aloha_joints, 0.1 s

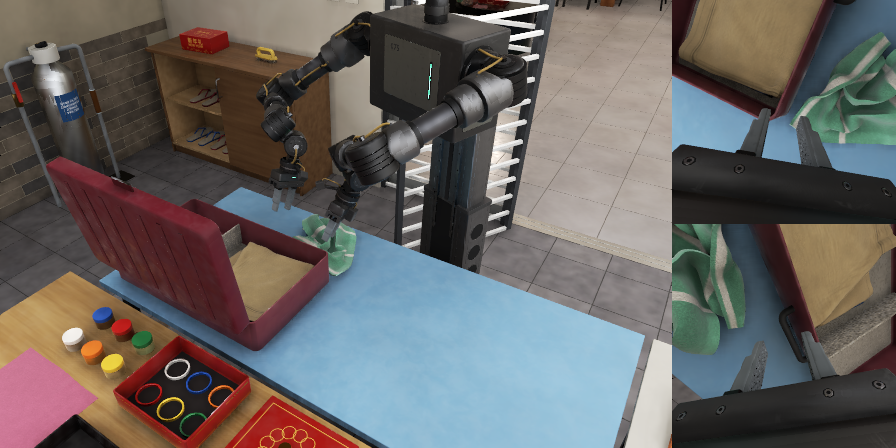R joints 43 41 -67 117 -81 -53 52, 442 -236 159, 36 5 -93, 92 14 37, 43. L joints 75 -5 -119 105 -68 -48 138, 408 -23 155, 41 -15 -90, -82 -50 -29, 34. Torso joints 936. Base. Camera 1120 1038 1104, -47 -67 -58, -81 59 -3
[1.303, -0.092, -2.069, 1.836, -1.182, -0.829, 2.415, 0.31, 0.754, 0.710, -1.169, 2.050, -1.422, -0.926, 0.903, 0.40, 0.936, 0.000, 0.000, 0.000]

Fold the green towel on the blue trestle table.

[1.242, -0.022, -2.087, 1.875, -1.061, -0.913, 2.392, 0.31, 0.807, 0.688, -1.299, 2.041, -1.436, -0.894, 1.057, 0.43, 0.936, 0.000, 0.000, 0.000]
